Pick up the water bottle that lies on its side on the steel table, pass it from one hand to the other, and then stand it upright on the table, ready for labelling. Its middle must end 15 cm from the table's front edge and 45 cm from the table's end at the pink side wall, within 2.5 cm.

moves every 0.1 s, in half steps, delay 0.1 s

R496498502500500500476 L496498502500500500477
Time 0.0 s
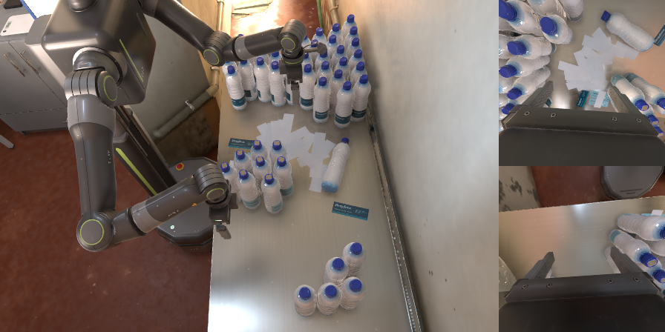C558 R453733345500600500500500600110e384689324 L508725455500600500500500400110e445697483

R504496507503504501500 L503492501497504499500
R512490514508512503500 L514480497494512496500
R521486523513518504500 L521472494490518494500
R524486526516522505500 L524466490489522492500
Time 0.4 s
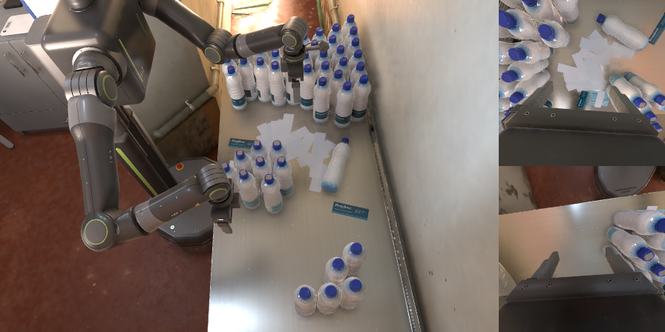C558 R455732347498600505506496600086e386690324 L510722454502600497494497400110e447695484

R528486528518524504500 L525462487489524492500
R530482532521526505500 L525458483488528490500
R532480533522526507500 L523456479489528488500
R534480532522526507500 L520454477489528488500
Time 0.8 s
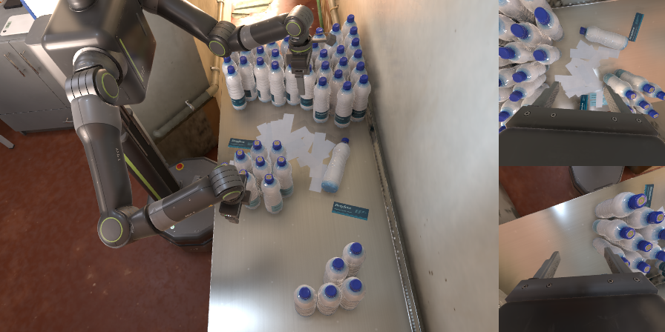C558 R462729353496598520525481595086e394693327 L517714450507599488474490404087e451690486

R535482534522528507500 L519454475489528488500
R535480534520528508500 L516456474489528488500
R538480535520526508500 L513456473491530487500
R540478534522526507500 L513456473491530487500
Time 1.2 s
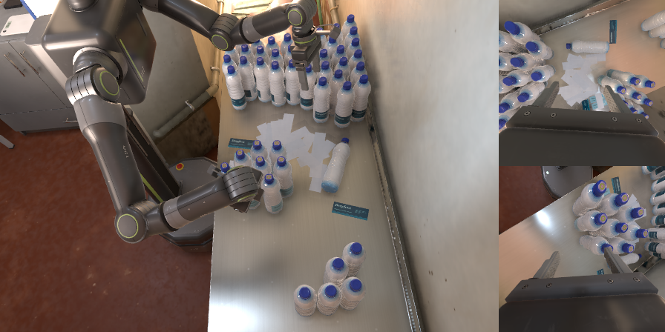C558 R471725360496593536546469583086e402696331 L521704444512597478452486413087e455684486

R540478534521526510500 L511456472490528485500
R540478534521526510500 L508454471490528485500
R540476534520528508500 L508454471491528487500
R541476533521528510500 L509456473489528488500
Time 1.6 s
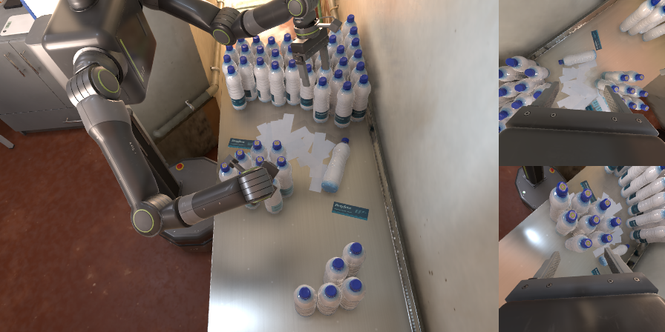C558 R481720367499585552564461566086e411697335 L524694437517593468432487427087e457678485

R541476533521526510500 L506456472489528488500
R542476535521526510500 L506454472490528485500
R544474534521526510500 L504454473490528485500
R544474534521526510500 L502454472488528486500
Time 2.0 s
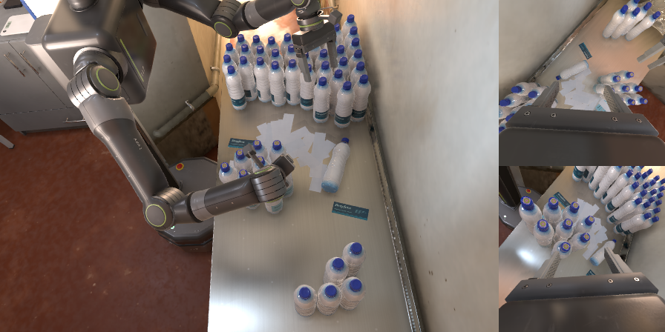C558 R491715374504576565579458544086e418698340 L527685430518589457417490445087e459671485

R545474531521526510500 L500454473488528486500
R546474533522526512500 L498454474491528487500
R548474532520526512500 L498454474490528485500
R548474532522526512500 L498454474488528486500
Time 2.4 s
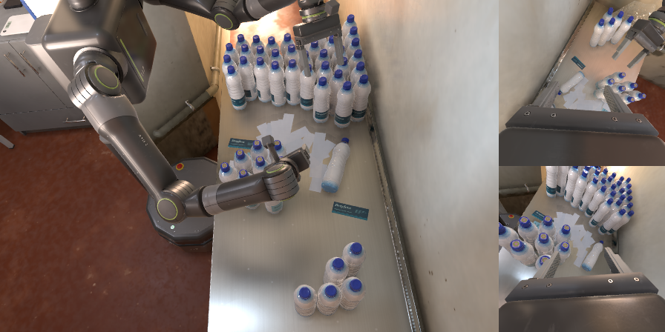C558 R502710381512565575590460520086e425698344 L528675423516583447406496465087e461663485

R547474530522526512500 L496454475488526486500
R547472530522524512500 L494454476490526485500
R547472530522524512500 L493456477489526483500
R548474529520526512500 L491454478489526483500
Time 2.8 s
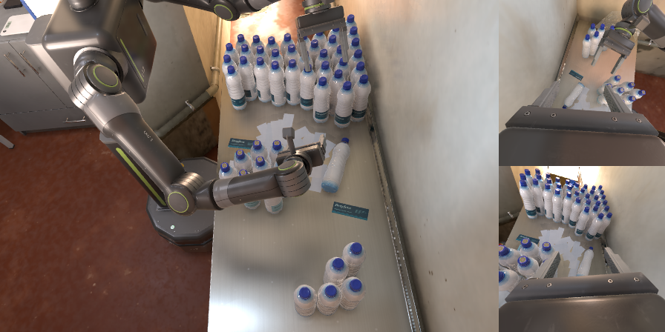C558 R514704387521553582595468496086e431698349 L528665416513577437401505486087e462655485

R548472529520526512500 L489456479490526485500
R547472526521524510500 L488458481488526486500
R543476523519522511500 L486462482488524486500
R540478522516522510500 L486464485491520487500
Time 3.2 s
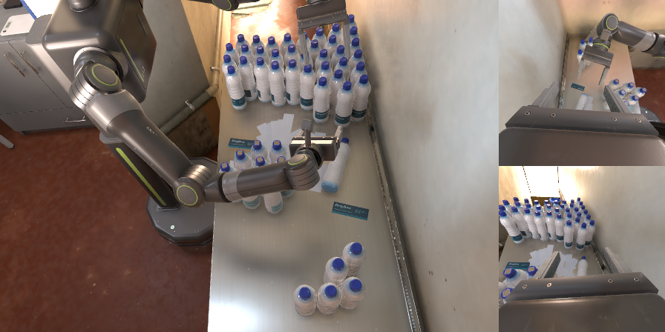C558 R525699393532543584594480474086e436697354 L527656411508570429401516505087e463646484

R538478521515520508500 L484466486491518487500
R532480519515516508500 L483468488491518487500
R521486514512512505500 L487478496494512492500
R506492508505506502500
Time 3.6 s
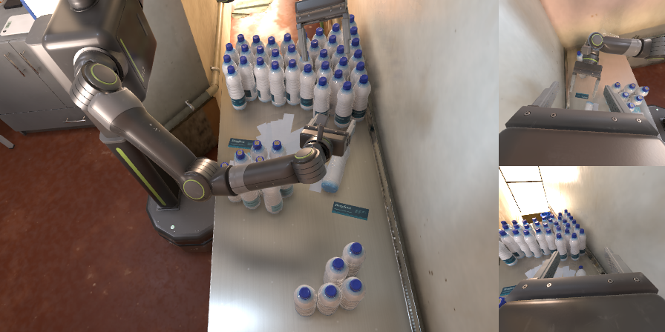C558 R534695397541535584591490460086e440697358 L525648407504565424405527517087e462639483

R499496503
hold
L489500505
hold
R495496503
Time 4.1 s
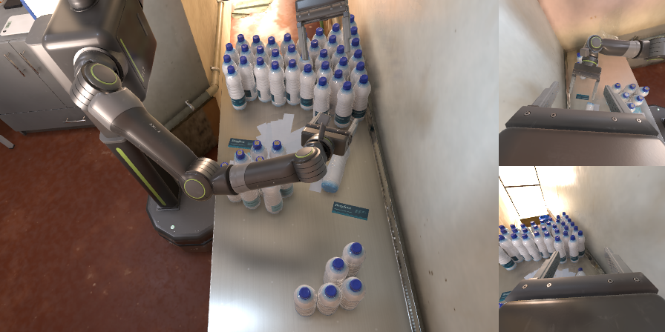C558 R534695397542534584590491458086e440697359 L525648407504564423405527518087e462637483

R493496504
R493496504
hold
hold
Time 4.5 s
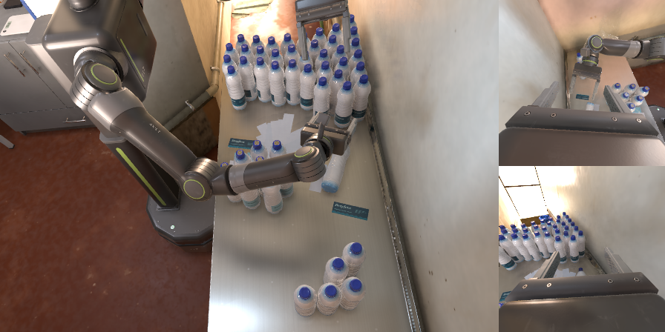C558 R534694397542534584590491458086e440697358 L525648407504564423405527518087e462637483

hold
R497500504 L491502505
R497508504e507506505 L491510505e496496497
R497516504e507516505 L489518505e496508497
R496524502e507524505 L490526507e497518499
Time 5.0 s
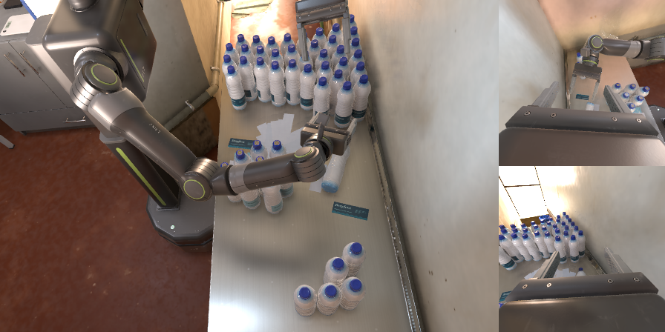C558 R534695397542534584590491458086e440698359 L525649407504564423405527518087e461638482

R496530502e507530505 L492532506e499524498
R496538502e507536505 L492540506e499534498
R497546504e505540506 L489548505e500544500
R497550504e505540506 L489552505e500548500
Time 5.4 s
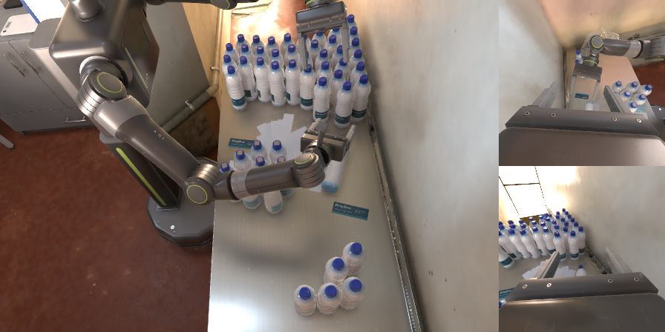C558 R534703397542534584590491458086e440705358 L525657407504564423405527518087e461646483

R496542502e505538506 L491544505e499538498
R496536502e506534504 L491538505e499528498
R496536502e507534505 L489536505e499528498
R496534502e507534505 L489536505e499526498
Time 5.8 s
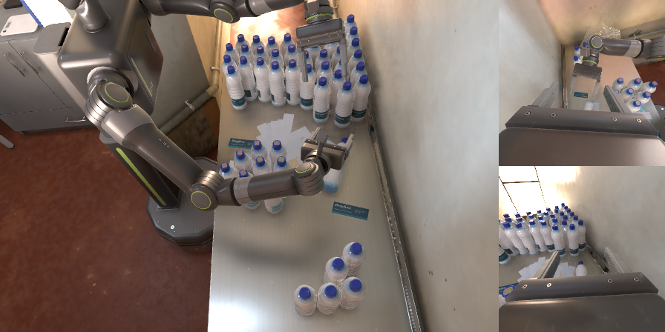C558 R534714397542534584590491458086e440715359 L525667407504564423405527518087e462657483

R497536504e507536505 L492538506e499528498
R497538504e507536505 L492540506e499532498
R497536504e507536505 L492540506e499530498
R496538502e506536504 L491540505e499530498
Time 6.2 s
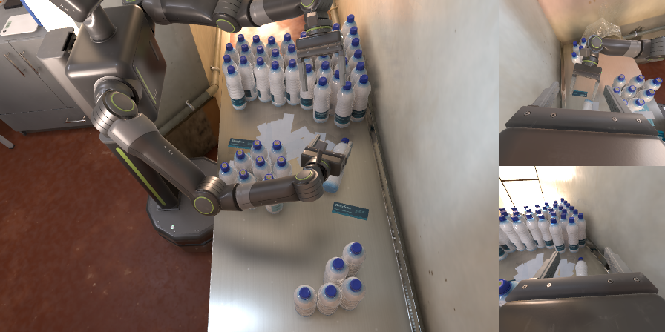C558 R534723397542534584590491458086e440724359 L525676407504564423405527518087e462666483

R496536502e506536504 L491538505e499530498
R496536502e506536504 L491536505e499528498
R496536502e507536505 L491538505e499530498
R496536502e507536505 L492538506e499530498
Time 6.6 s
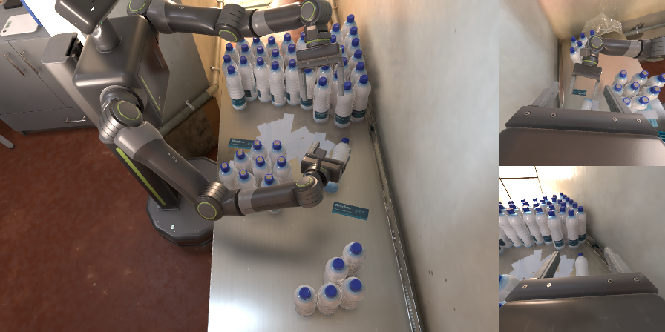C558 R534731397542534584590491458086e440733359 L525685407504564423405527518087e462674483

R496538502e507536505 L492540506e499530498
R497536504e507536505 L491538505e499528498
R497538504e507536505 L491540505e499530498
R496536502e507534505 L491536505e499528498
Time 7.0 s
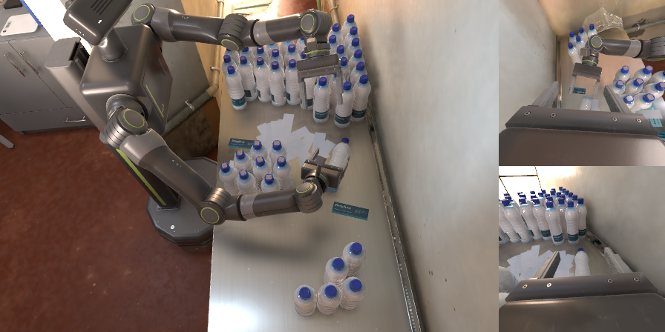C558 R534740397542534584590491458086e440742359 L525694407504564423405527518087e462683483

R498536501e506534504 L493536504e499528498
R496536502e506536504 L493538504e499528498
R497534504e506536504 L491536505e499528498
R496536502e506536504 L492536506e499530498
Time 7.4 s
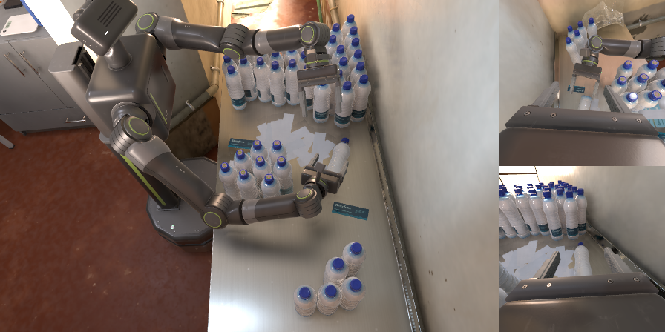C558 R534749397542534584590491458086e440751359 L525703407504564423405527518087e462692483

R498538501e506536504 L494540505e499532498
R498538501e506536504 L494540505e499532498
R497536504e506536504 L491538505e499532498
R497534504e506536504 L491536505e499528498
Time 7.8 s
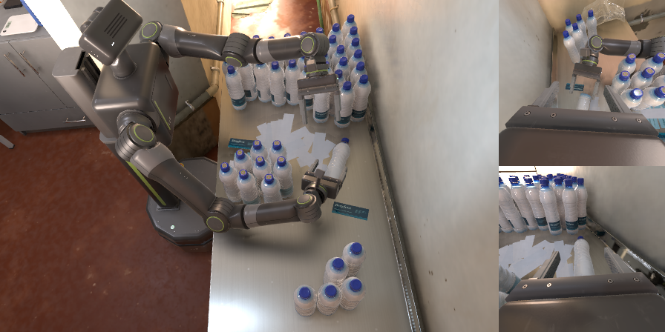C558 R534759397542534584590491458086e440762359 L525713407504564423405527518087e462703483

R496530502e506534504 L493532504e496520497
R496522502e508528503 L494524505e496512497
R496512502e508518503 L492514506e497506499
R498504501 L491506505
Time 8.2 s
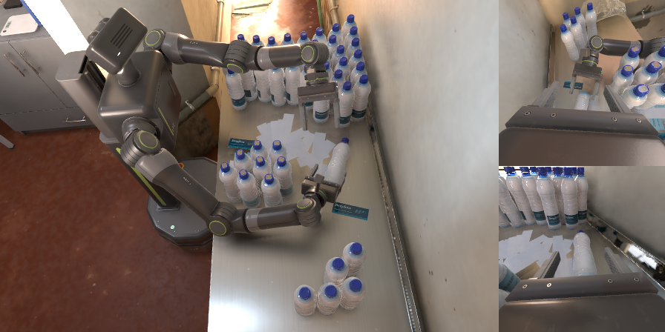C558 R534765397542534584590491458086e440768359 L525719407504564423405527518087e461707482

hold
R496500502
hold
hold
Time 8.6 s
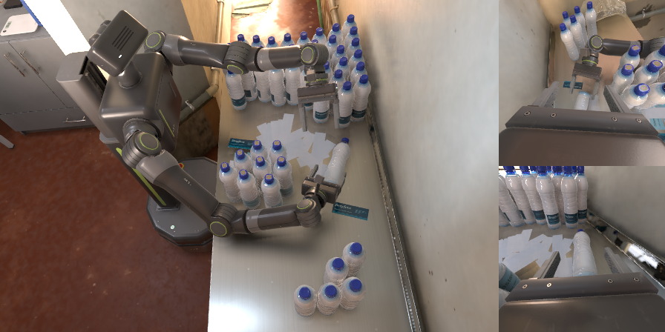C558 R534766397542534584590491458086e440768358 L525720407504564423405527518087e461708482

R496510509500492500500
R496524513499486498500
R500538513500490496500
R506548512499496494500
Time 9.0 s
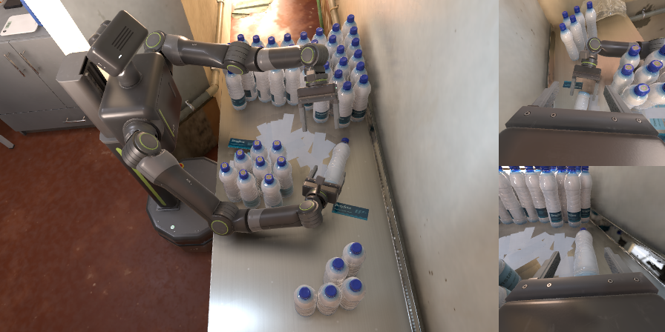C558 R533769399538534586592490463086e442768360 L525720407504564423405527518087e461708482

R513550507498502492500
R515546503496506493500
R510542502498506496500
R504536504499504498500
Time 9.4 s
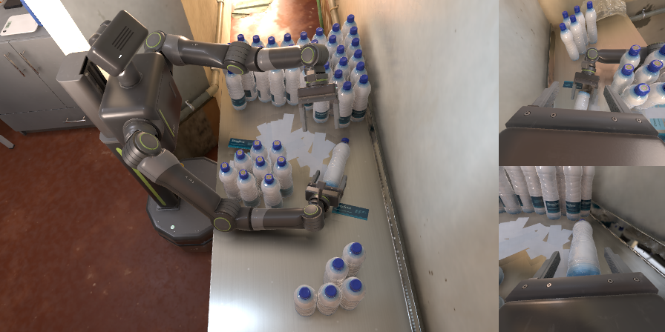C558 R536780400540533586592485463086e442771364 L525720407504564423405527518087e461708482

R500520504
hold
hold
hold
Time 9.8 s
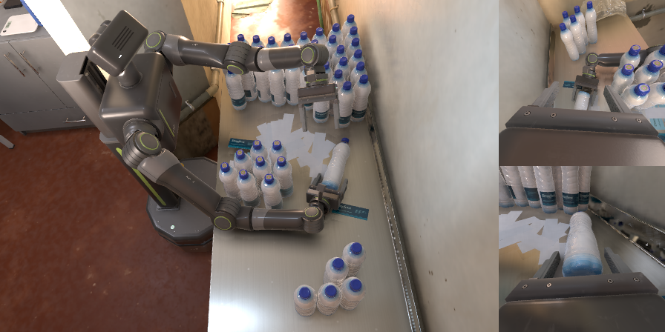C558 R537785400541533585591485462086e442772366 L525720407504564423405527518087e461708482

hold
hold
hold
R498496501
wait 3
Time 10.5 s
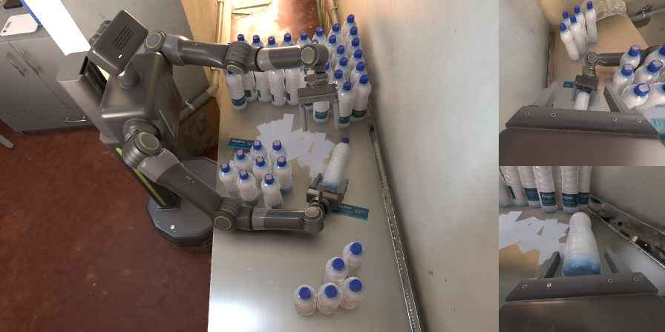C558 R537785400541533585591485462086e442772365 L525720407504564423405527518087e461708482

R496498502500500500460
R496498502500500500460
R496498502500500500460
hold
R497498504500500500460
R499498503500500500490
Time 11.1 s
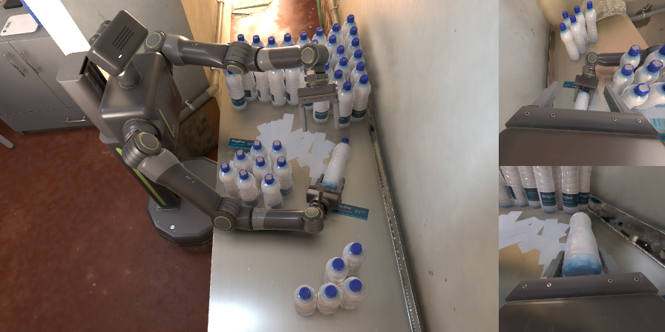C558 R537785400541533585591485462062e442772365 L525720407504564423405527518087e461708482

R497492504500500500490
R497484504500500500490
R496474502499500498490
R496464502
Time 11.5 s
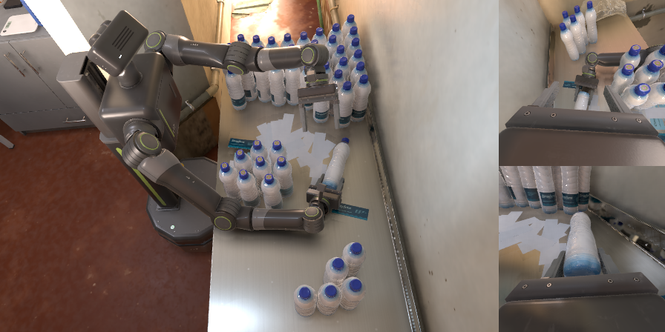C558 R537785400541533585591485462060e442772365 L525720407504564423405527518087e461708482

R496468502
R496480502504500498500
R496492502
hold
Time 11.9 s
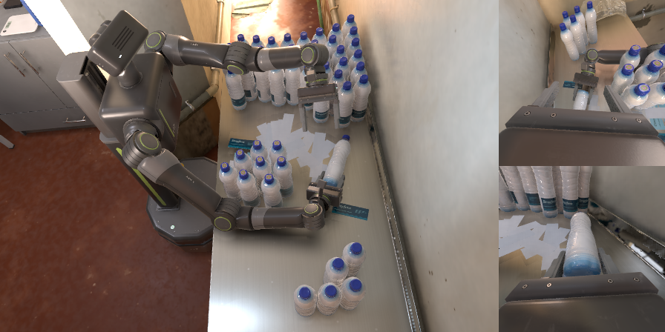C558 R537779400541534585591484462060e442771364 L525720407504564423405527518087e461708482

R497496504504500498500
R497494504
R496494502
hold
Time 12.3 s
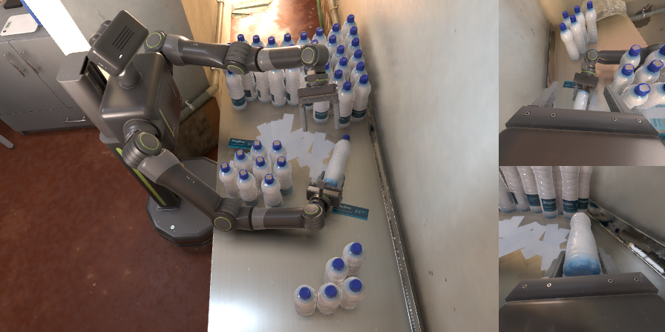C558 R538780400541533585591485462060e442771364 L525720407504564423405527518087e461708482

hold
R489476501503496501500
R484462499503492501500
R474470493504486503500
R465490489505482506500
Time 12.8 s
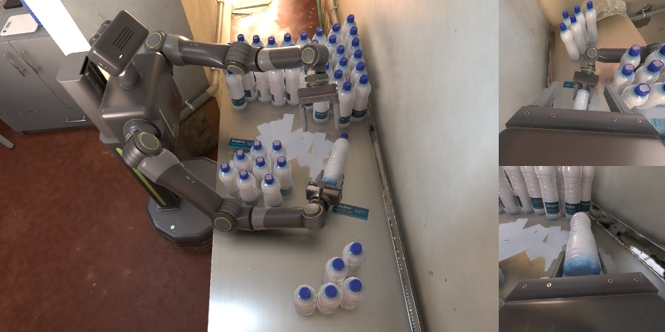C558 R536776400538533586592486465060e443769363 L525720407504564423405527518087e461708482

R459494498505480506500
R455492514504478507500
R458502524503480505500
R465514524504486503500
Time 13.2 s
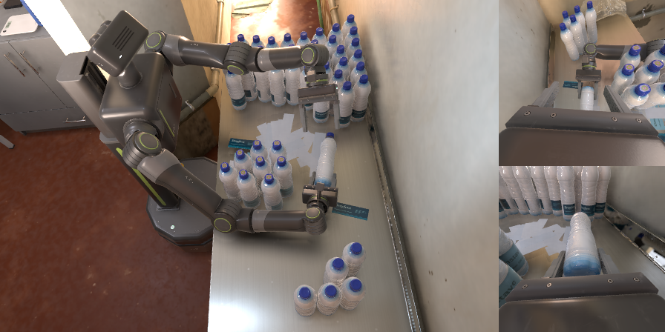C558 R528775399522533592597492479060e444767362 L525720406504564423405527518087e461708482

R477526516504492503500
R488528508
R495526503
R496522502
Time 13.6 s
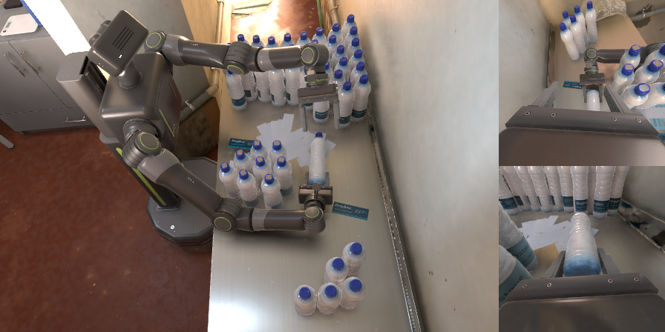C558 R523781403515533593599494487060e443770364 L525720407504564423405527518087e461708482

R496510502
R495500503
hold
hold
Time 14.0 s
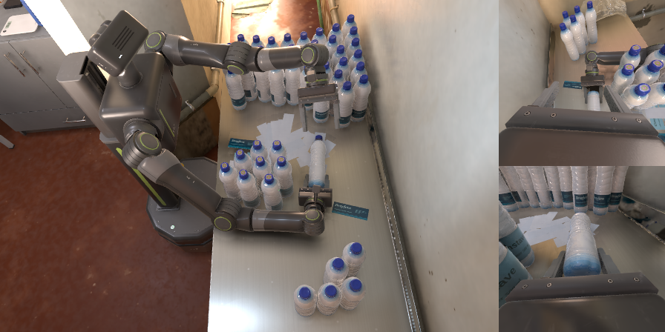C558 R523785403515533593599494486059e442771365 L525720407504564423405527518087e461708482

R496496502498500501523
hold
R496498502
hold
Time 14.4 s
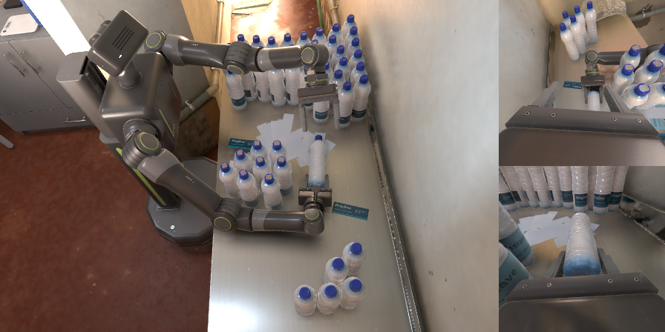C558 R523784403515534593599494486059e442771364 L525720407504564423405527518087e461708482

hold
hold
R498494501 L492504506502500499500
R498470496 L494524514509498500500
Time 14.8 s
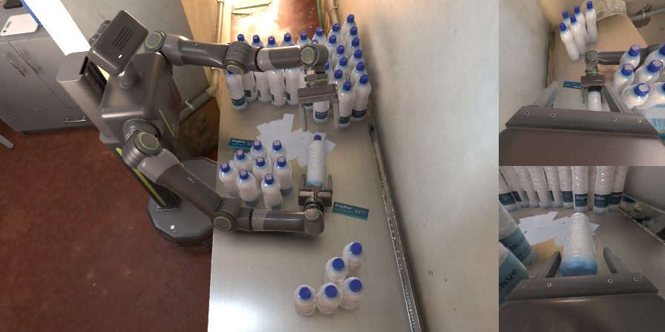C558 R523785403515533593599494486082e442771365 L525720407504564423405527518087e461708482

R497442490 L497548520518496500500
R499422485501500502500 L498558528524494499500
R502412481504502503500 L499562534527492500500
R507404483504502503500 L501566538530490501500
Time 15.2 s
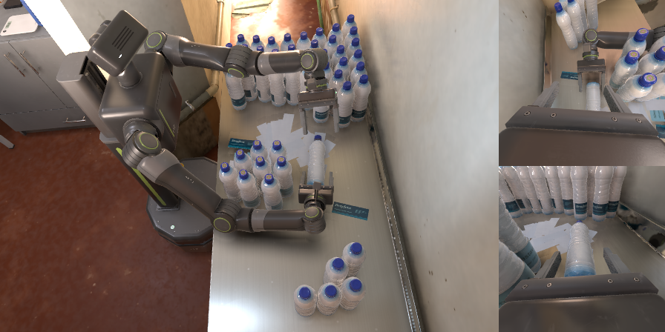C558 R523774400515533593599495486082e443767362 L526729410506573432405525518087e462713482

R511398486506502504500 L500568540531490500500
R510394488507502505500 L497568538531490500500
R504396491508502507500 L492570533531492500500
R498398492508502507500 L487570527530494498500
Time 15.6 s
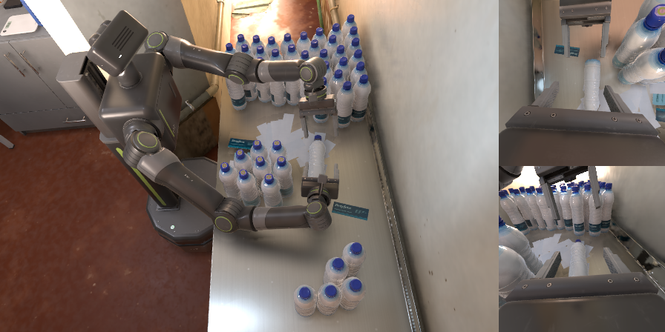C558 R526752396515530594599499484082e448757358 L527745418510587451403521516087e461720480

R490404494507500505500 L483570520528492497500
R484412495507498505500 L478566514523492497500
R479424495505498506500 L478556509518492495500
R484454499504498503500 L485532505510496497500
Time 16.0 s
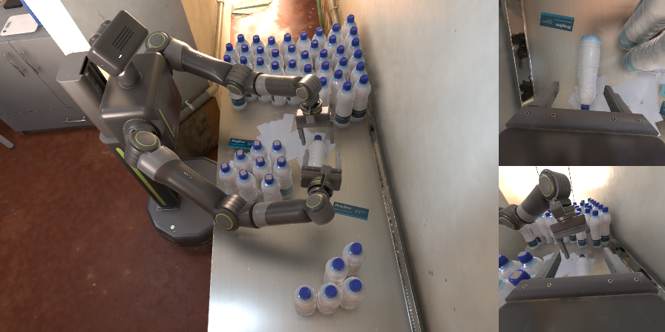C558 R525731394514525596599505484082e451746356 L525760422514595471403519515087e458730477

L491510505504500498500
hold
hold
hold
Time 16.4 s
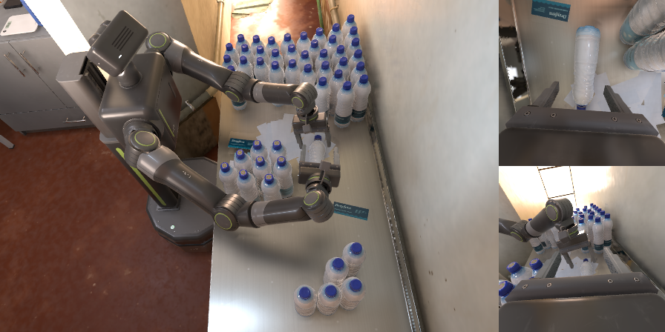C558 R523725394513523596599507485082e451744355 L523765422516596476403520514087e456735475

hold
L495496503
L491496505
hold
hold
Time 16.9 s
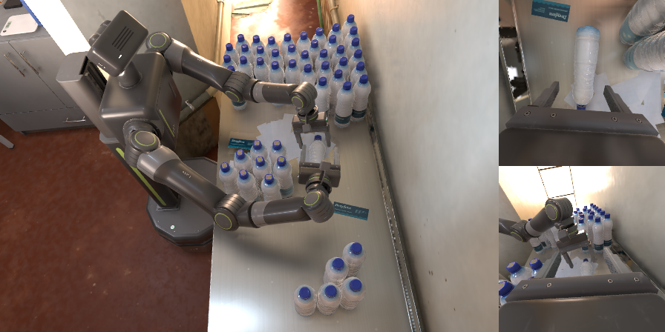C558 R523725394513523596599506485082e451744355 L523765422516596476403520514087e456736475

hold
L505476513498500505500
L511454526499500512500
R495498503 L502440535497502517500
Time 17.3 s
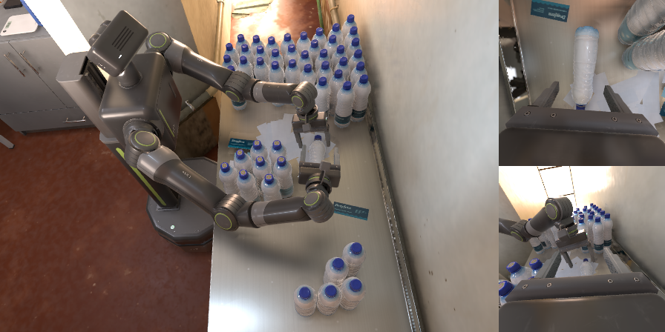C558 R523725394513523596599506485082e451744355 L523763423514596476403518514087e457733476

L483438538494504523500
R496498502 L471452535491504527500
L465476524492504524500
L479526504498502510500
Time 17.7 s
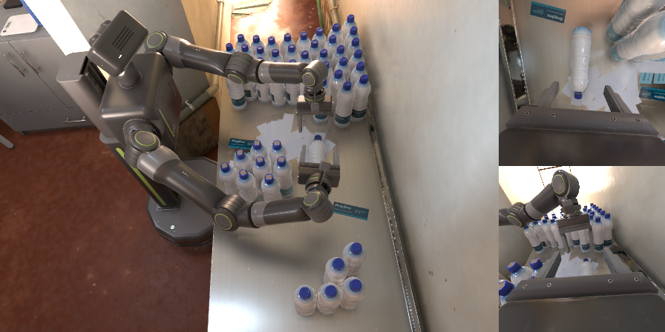C558 R523725394513523596599506485082e451744355 L522751430498596472401502516087e461716481

L498568483502498495500
L506586472504498487500
L508584471504498482500
L504574473502498481500
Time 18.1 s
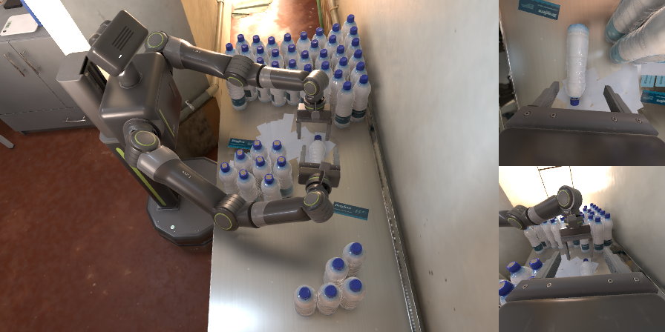C558 R523726394513523596599507485082e451744355 L522763427497596472401502516087e460721478

L504566478503498483500
L502556481502500486500
L498548483501500488500
L497546490500500491500
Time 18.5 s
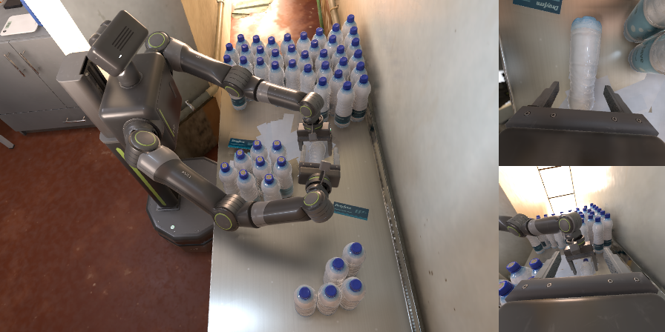C558 R523725394513523596599506485082e451744355 L525778420509596474402513515087e457729474

L496538496501500493500e495474487
L492522502e498470487
L492500506
hold
